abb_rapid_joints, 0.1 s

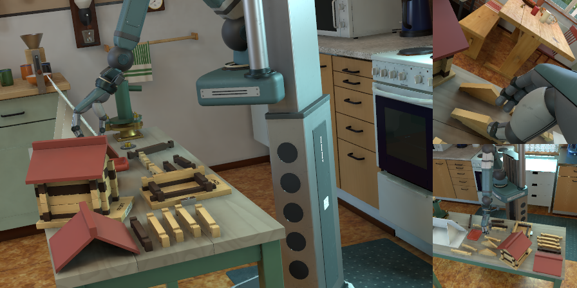R joints -46 28 128 -13 17, 398 371 150, -12 14 -98, 85 53 -3, 26, tips 15 26 124, 24 67 125, 6 68 125. Torso joints 657. Base. Camera -736 1854 550, 44 -87 -24, -90 -42 -11
MoveAbsJ [-45.5,27.6,127.6,-12.5,16.8], vmax, fine, tool0;
g_MoveTo 26.3;
Set_thumb [15.3,25.9,124.0];
Set_index [23.5,66.9,124.9];
Set_middle [6.0,67.6,125.1];
Set_torso [656.6];
Set_base [0.0,0.0,0.0];

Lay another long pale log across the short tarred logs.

MoveAbsJ [-45.5,27.6,127.5,-12.4,16.7], vmax, fine, tool0;
g_MoveTo 26.2;
Set_thumb [15.4,26.0,124.0];
Set_index [23.5,66.9,125.0];
Set_middle [6.0,67.6,125.3];
Set_base [25.7,0.5,2.6];
